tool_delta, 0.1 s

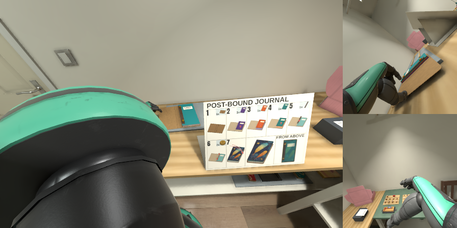R 513 -36 -268, 34 60 73, 94 -24 -24, 96, tips 15 -12 123, 21 106 124, 4 106 125, -13 107 122, -28 104 102. L -127 481 569, 65 69 32, -72 69 -3, 21, tips 15 -22 124, 16 -71 125, 6 -43 74, -10 -40 66, -22 -39 60. Base. Head 58 38. Camera 533, -5 65 76, 100 8 0

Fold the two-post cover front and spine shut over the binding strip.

R500500500 L500503502500500500502t500501500i500498500m500500501r500500501l500500500 B500500500 E499500
